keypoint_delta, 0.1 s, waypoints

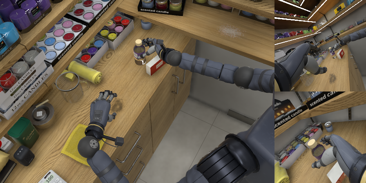R -58 1110 1023, -86 48 17, 20 0 98, 89, tips 15 -5 124, 21 99 125, 4 100 125, -12 100 122, -28 100 105. L -162 978 617, 25 71 66, -3 69 -73, 59, tips 15 -10 125, 21 -84 126, 4 -84 125, -12 -85 122, -27 -84 111. Camera 1211, -6 82 57, 100 7 0

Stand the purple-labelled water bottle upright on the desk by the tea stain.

R492512513504497486490495488t500500500i500500500m500500500r500500500l500500500 L500501500500502497500496504t500500500i500500500m500500500r500500500l499497498
